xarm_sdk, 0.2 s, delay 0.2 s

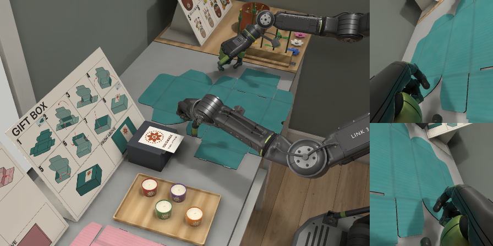R 649 -184 40, 23 3 -97, 54 82 15, 29, tips 16 16 111, 16 77 111, 6 44 73, -10 40 65, -21 39 59. L 650 166 39, 25 -5 -97, -55 81 -18, 29, tips 16 -16 111, 16 -77 112, 6 -43 73, -10 -40 65, -21 -39 59. Base. Camera 254 1139 948, 30 -70 -65, -92 -40 1
right.set_servo_cartesian([648.6, -184.2, 40.0, 171.0, 9.8, 145.0])
right.set_gripper_position(255)
right.move_thumb(15.7, 16.3, 111.2)
right.move_index(16.1, 76.8, 111.1)
right.move_middle(6.2, 43.5, 73.5)
right.move_ring(-9.9, 40.0, 65.2)
right.move_little(-21.3, 39.2, 58.8)
left.set_servo_cartesian([649.8, 165.6, 39.1, -169.4, 10.4, -144.0])
left.set_gripper_position(257)
left.move_thumb(15.7, -16.3, 111.2)
left.move_index(16.0, -77.2, 112.0)
left.move_middle(6.2, -43.4, 73.5)
left.move_ring(-9.9, -40.1, 65.2)
left.move_little(-21.4, -39.2, 59.0)
base.move(0.0, 0.0, 0.0)

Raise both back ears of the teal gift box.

right.set_servo_cartesian([649.4, -185.1, 19.7, 171.0, 9.9, 144.9])
right.set_gripper_position(242)
right.move_thumb(15.5, 18.4, 108.9)
right.move_index(15.9, 73.7, 108.2)
right.move_middle(6.2, 43.6, 73.6)
right.move_ring(-10.8, 40.3, 64.6)
right.move_little(-20.4, 39.0, 58.3)
left.set_servo_cartesian([651.4, 165.3, 18.7, -169.3, 10.5, -143.9])
left.set_gripper_position(241)
left.move_thumb(15.5, -18.1, 109.9)
left.move_index(16.5, -74.2, 108.7)
left.move_middle(6.2, -43.5, 73.6)
left.move_ring(-9.9, -41.1, 64.4)
left.move_little(-21.2, -39.3, 59.1)
